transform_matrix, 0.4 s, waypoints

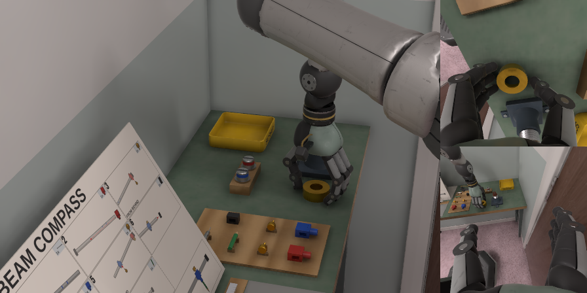R 464 -297 296, 65 58 -50, 68 -74 2, 126, tips 0 -75 145, 23 74 147, 0 74 147, -23 74 147. L 571 115 18, -1 1 -100, 84 54 0, 62, tips 0 38 144, 23 -36 146, 0 -42 147, -23 -35 146. Base. Camera -457 796 778, 80 -37 -48, -43 -90 -2
right matrix: 0.353 0.675 0.648 0.464 0.349 -0.737 0.578 -0.297 0.868 0.022 -0.496 0.296; gripper: 0.126; thumb: 0.000 -0.075 0.145; index: 0.023 0.074 0.147; middle: 0.000 0.074 0.147; ring: -0.023 0.074 0.147
left matrix: -0.540 0.842 -0.007 0.571 0.842 0.540 0.008 0.115 0.011 -0.002 -1.000 0.018; gripper: 0.062; thumb: 0.000 0.038 0.144; index: 0.023 -0.036 0.146; middle: 0.000 -0.042 0.147; ring: -0.023 -0.035 0.146
base: 0.000 0.000 0.000

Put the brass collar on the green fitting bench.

right matrix: 0.353 0.676 0.647 0.463 0.350 -0.737 0.578 -0.297 0.868 0.022 -0.497 0.296
left matrix: -0.540 0.842 -0.007 0.571 0.842 0.540 0.008 0.115 0.011 -0.001 -1.000 0.017; gripper: 0.064; thumb: 0.000 0.040 0.144; index: 0.023 -0.038 0.146; middle: 0.000 -0.041 0.146; ring: -0.023 -0.038 0.146
